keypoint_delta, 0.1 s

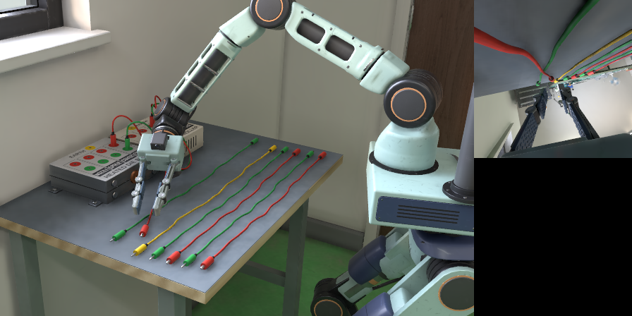R -167 594 1097, -9 38 -92, 100 0 -10, 30. Base. Camera 640, 1 40 92, 100 -3 0

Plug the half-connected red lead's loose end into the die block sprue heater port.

R499501496511500500490500502
